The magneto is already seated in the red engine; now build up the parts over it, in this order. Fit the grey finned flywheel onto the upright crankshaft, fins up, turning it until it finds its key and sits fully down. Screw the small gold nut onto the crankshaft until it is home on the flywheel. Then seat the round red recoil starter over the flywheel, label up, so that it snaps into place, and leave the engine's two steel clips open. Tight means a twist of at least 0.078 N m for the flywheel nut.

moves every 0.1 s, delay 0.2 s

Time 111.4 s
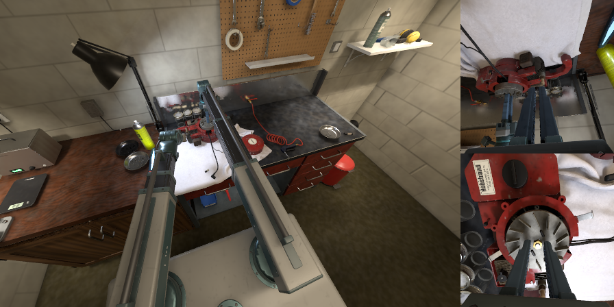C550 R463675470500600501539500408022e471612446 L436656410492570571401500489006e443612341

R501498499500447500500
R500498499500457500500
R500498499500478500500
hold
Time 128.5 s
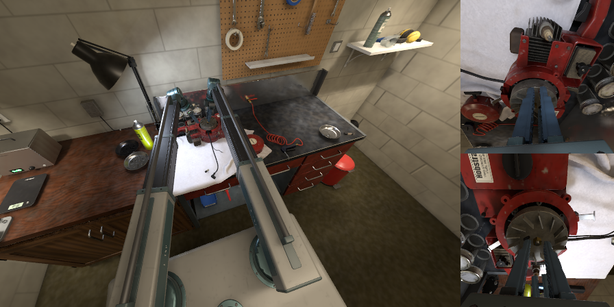C551 R463673470478597488535497406022e483612453 L447670462530593522440500580009e431612423

R500497498500498500500 L509499505498500502500
L506499504
L504498502500500501500
L502498500
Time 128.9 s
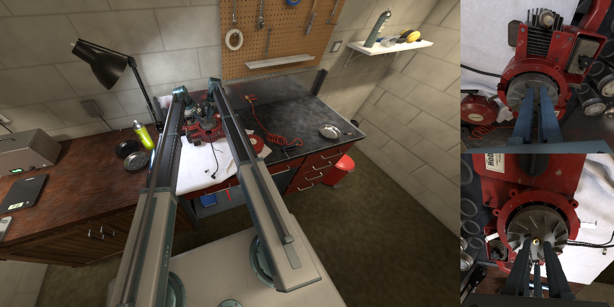C551 R463672470476596487547500412022e484612454 L451671466527594520440500580009e437612428

hold
hold
hold
L499498500
L499498501
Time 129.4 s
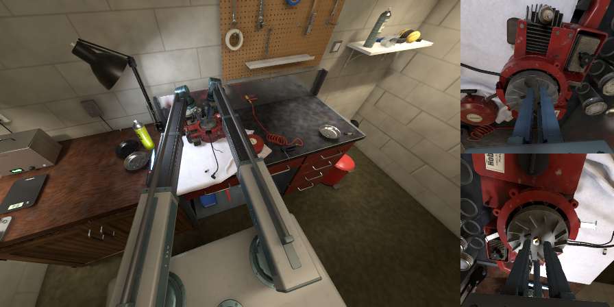C551 R463672470476596487547500412022e484612454 L452671466526594520439500580009e438612428

hold
hold
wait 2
R500499499 L500499499
R500500499 L500500499
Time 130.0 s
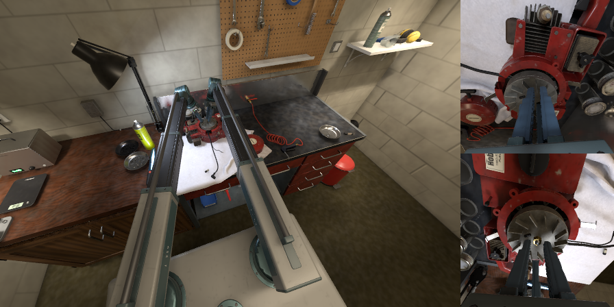C551 R463672470476596487547500412022e484612454 L452671467526595520439500580009e438612429

R500500499 L500500499
R500500499 L500501499
R500501499 L500501499
R500502499 L500502499
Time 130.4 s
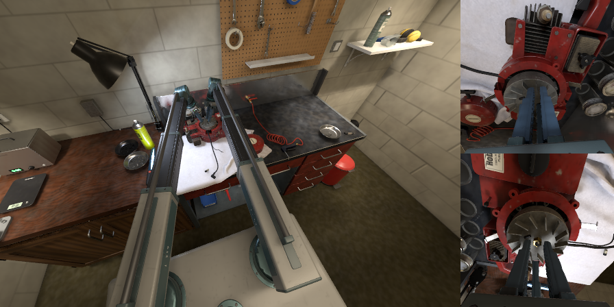C551 R463672470476596487547500412022e484611454 L452671467526594520439500580009e438611429

R500501499 L500501499
R500497499 L500497499
hold
hold
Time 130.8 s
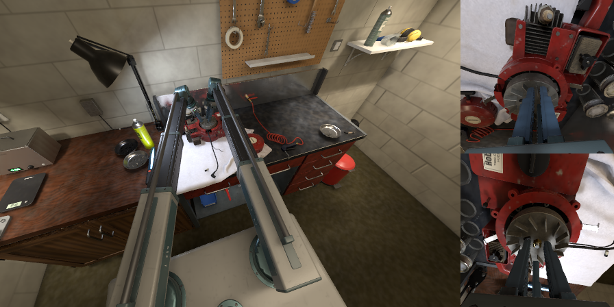C550 R463672471476596488547500412022e484612454 L452671467526594520439500580009e438612430

hold
hold
R500497498500500500495
hold
hold
